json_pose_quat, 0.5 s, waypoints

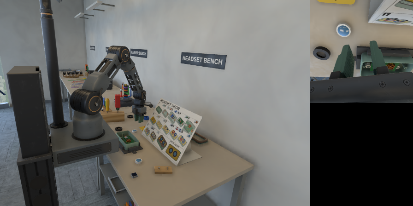R 445 214 112, 0 -1 -100, 25 -97 1, 32. Base. Camera -99 -869 610, 50 81 -29, 86 -51 5
{"arm": {"position": [0.445, 0.214, 0.112], "rotation": [0.005, 0.992, 0.128, -0.003], "gripper": 0.032}, "base": [0.000, 0.000, 0.000]}

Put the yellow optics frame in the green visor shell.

{"arm": {"position": [0.511, 0.268, 0.107], "rotation": [0.002, 0.946, -0.324, 0.000]}, "base": [0.000, 0.000, -0.001]}
